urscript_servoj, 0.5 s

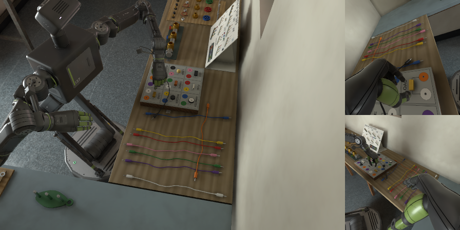R joints 73 74 -25 106 -52 97 -162, 323 -279 378, -31 38 -87, 77 64 1, 96, tips 15 -12 123, 21 106 124, 4 106 125, -13 107 122, -28 104 102. L joints 68 82 -74 127 95 -51 -4, 362 230 108, -11 -10 -99, -68 74 0, 14, tips 15 -26 124, 15 -67 126, 6 -44 74, -10 -41 66, -22 -39 60. Torso joints 395. Base. Camera 930 -627 1247, -27 52 -81, 87 49 2
servoj([1.2699, 1.2912, -0.4401, 1.8450, -0.9088, 1.7013, -2.8349]) # right
rq_move(0) # right
set_thumb([0.015, -0.012, 0.123]) # right
set_index([0.021, 0.106, 0.124]) # right
set_middle([0.004, 0.106, 0.125]) # right
set_ring([-0.013, 0.107, 0.122]) # right
set_little([-0.028, 0.104, 0.102]) # right
servoj([1.1885, 1.4260, -1.2886, 2.2161, 1.6621, -0.8889, -0.0621]) # left
rq_move(218) # left
set_thumb([0.015, -0.026, 0.124]) # left
set_index([0.015, -0.067, 0.126]) # left
set_middle([0.006, -0.044, 0.074]) # left
set_ring([-0.010, -0.041, 0.066]) # left
set_little([-0.022, -0.039, 0.060]) # left
set_torso([0.395])
set_base([0.000, 0.000, 0.0000])

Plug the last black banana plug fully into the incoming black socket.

servoj([1.2656, 1.2939, -0.4397, 1.8469, -0.9077, 1.6977, -2.8375]) # right
servoj([1.1910, 1.2104, -1.3667, 2.1530, 1.3399, -0.8069, 0.5669]) # left
rq_move(217) # left
set_thumb([0.015, -0.026, 0.125]) # left
set_index([0.014, -0.067, 0.126]) # left
set_middle([0.006, -0.044, 0.073]) # left
set_little([-0.021, -0.039, 0.059]) # left
set_base([0.000, 0.000, -0.0002])
